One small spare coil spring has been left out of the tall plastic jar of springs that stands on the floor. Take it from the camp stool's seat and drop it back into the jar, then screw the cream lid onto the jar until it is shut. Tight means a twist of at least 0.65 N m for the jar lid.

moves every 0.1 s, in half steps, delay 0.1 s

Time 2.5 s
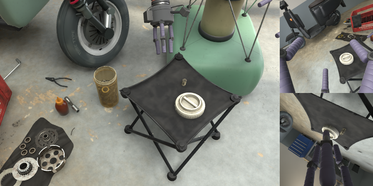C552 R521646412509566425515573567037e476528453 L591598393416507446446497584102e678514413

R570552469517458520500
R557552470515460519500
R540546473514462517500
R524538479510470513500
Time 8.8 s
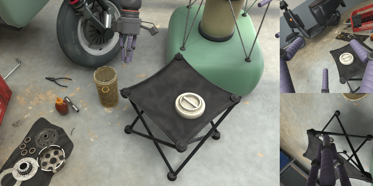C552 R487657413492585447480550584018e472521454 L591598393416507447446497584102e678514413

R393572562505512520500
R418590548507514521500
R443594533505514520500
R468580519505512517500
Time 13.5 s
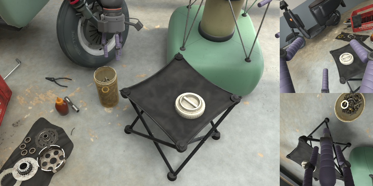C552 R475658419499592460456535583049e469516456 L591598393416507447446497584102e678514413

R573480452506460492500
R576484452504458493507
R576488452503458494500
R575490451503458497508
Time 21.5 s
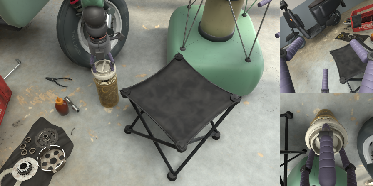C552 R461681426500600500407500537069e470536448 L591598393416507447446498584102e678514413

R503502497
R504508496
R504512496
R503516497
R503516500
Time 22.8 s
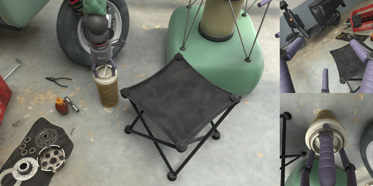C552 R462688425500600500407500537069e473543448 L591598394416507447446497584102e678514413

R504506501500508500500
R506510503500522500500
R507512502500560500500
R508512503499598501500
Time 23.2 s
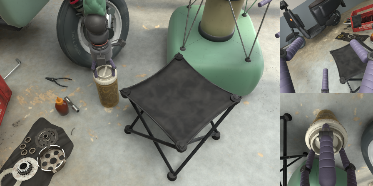C552 R462688425500600500410500543069e473544448 L591598394416507447446497584102e678514413

R508514503500628500500
R508516503500640500500
R508516503500644500500
R510518504500646500500e527524510
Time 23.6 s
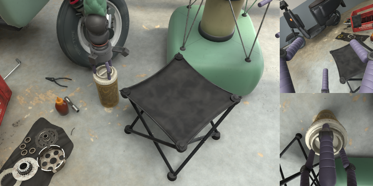C552 R462688425500600500456500590069e474544449 L591598394416507447446497584102e678515413

R510518504500646500500e535528513
R510518504500646500500
R510518504500646500500
R510518504500646500500
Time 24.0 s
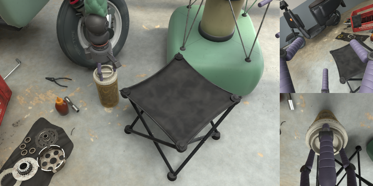C552 R462688425500600500534500594069e477545450 L591598394416507447446497584102e678515413

R510518504499646499500
R510518504499646499500
R510518504500646500500e539530515
R510518504500646500500e544532516
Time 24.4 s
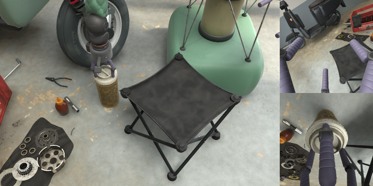C552 R462689425500600500591500541069e481547452 L591598394416507447446497584102e677515413

R510518504500646500500e544532516
R510518504500646500500e542536515
R510518504500646500500e538532513
R510518504500646500500e538534513
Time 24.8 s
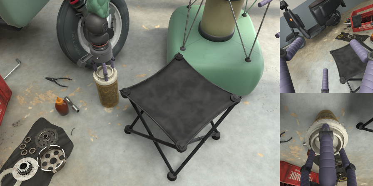C552 R462689425500600500593500463069e486549454 L591598394416507447446497584102e678515413

R510518504500644500500e528530509
R510518504499642501500e520524506
R510518504499640501500e515522505
R510518504500640500500e510522502
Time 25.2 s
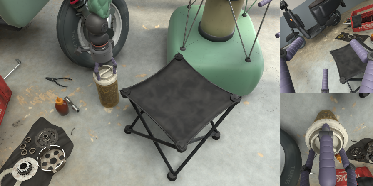C552 R462689425500600500548500412069e490551455 L591598394416507447446497584102e678514413

R510518504499640499500e510520504
R510518504499640499500e510520504
R510518504499640501500e506520500
R510518504500640500500e506518500
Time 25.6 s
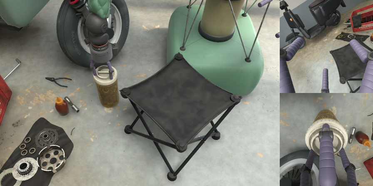C552 R462689425500600500464500407069e490551456 L591598394416507447446497584102e678514413

R510518504500638500500e507516502
R510518504500638500500e506518500
R510518504500638500500e510522502
R510518504500640500500e510522502
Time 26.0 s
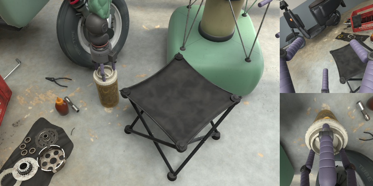C552 R462689425500600500409500458069e490551455 L591598394416507447446497584102e678515413

R510516504500624500500e510520502
R507512504500592500500e503512500
R506506503500556500500e499504499
R501500501
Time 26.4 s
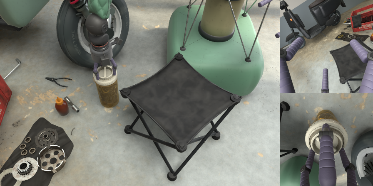C552 R462689425500600500402500520069e490551455 L591598394416507447446497584102e678514413

R500496500500512500517
R500494500
hold
hold
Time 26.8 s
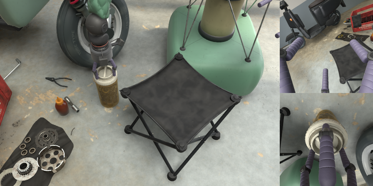C552 R462689425500600500404500527073e489551455 L591598393416507447446497584102e678514413

R500496500
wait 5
R499496501
hold
hold
hold
R501498501500454500500
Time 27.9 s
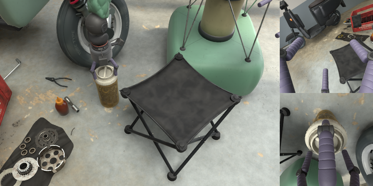C552 R462689425500600500404500527086e489550455 L591598393416507447446497584102e678514413

R501498501500408500500
R501496501500368500500
R500496500500356500500
R500496500500352500500
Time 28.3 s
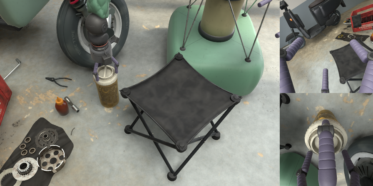C552 R462689425500600500401500490086e487549454 L591598393416507447446497584102e678514413

R500496500500350500500
R501496501500350500500
R500496500500350500500
R501496501500352500500
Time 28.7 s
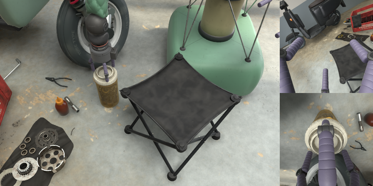C552 R461689425500600500441500419086e481547452 L591598393416507447446497584102e678514413

R503498500500352500500
R500496500500352500500
R501496501500350500500
R500496500500350500500
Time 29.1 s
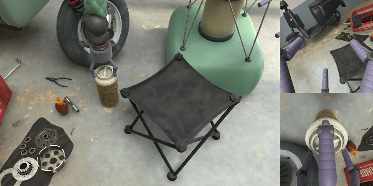C552 R462689425500600500520500402086e477546450 L591598393416507447446497584102e678514413

R501496501500352500500
R501498501500352500500
R500496500500352500500
R500496500500350500500
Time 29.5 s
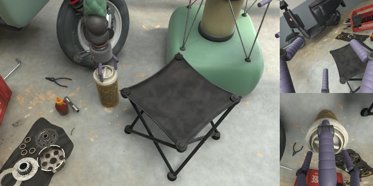C552 R462689425500600500586500449086e474545449 L591598393416507447446497584102e678514413

R500496500500358500500
R500496500500398500500
R500496500500442500500
hold
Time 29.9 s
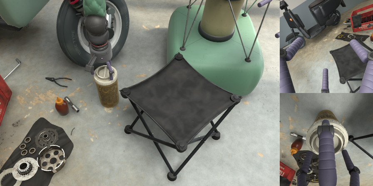C552 R462689425500600500597500524086e473544448 L591598393416507447446497584102e678514413

R500496500500494500468
hold
hold
hold
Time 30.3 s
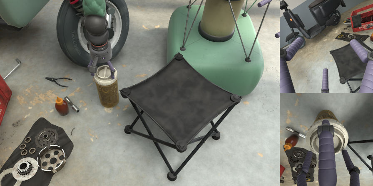C552 R461689425500600500594500533084e473544448 L591598393416507447446497584102e678514413

R501496501
hold
R501498501499502501500
R506504503499508501500
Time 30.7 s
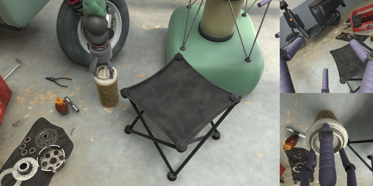C552 R462689425500600500594500533069e473544448 L591598393416507447446497584102e678514413

R507512504500522500500
R507514504500558500500
R508516506500594500500
R508518506500622500500
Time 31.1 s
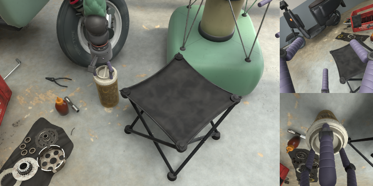C552 R462689425500600500597500523069e473545448 L591598394416507447446497584102e678514413

R510518504500634500500
R510520504500638500500e527526510
R511520506500640500500
R511522506500640500500
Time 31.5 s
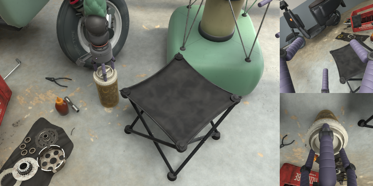C552 R462689425500600500590500456069e474545449 L591598394416507447446497584102e678515413

R511522506500642500500
R513524507500642500500
R513526507500642500500
R513526507499640499500
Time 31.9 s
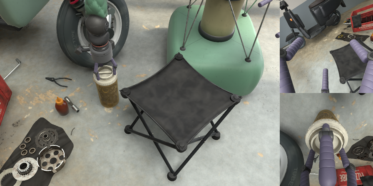C552 R462689425499600500533500406069e478546450 L591598394416507447446497584102e678515413

R513528507499640499500
R514530509499640499500
R515532507500636500500
R517534509500614500500
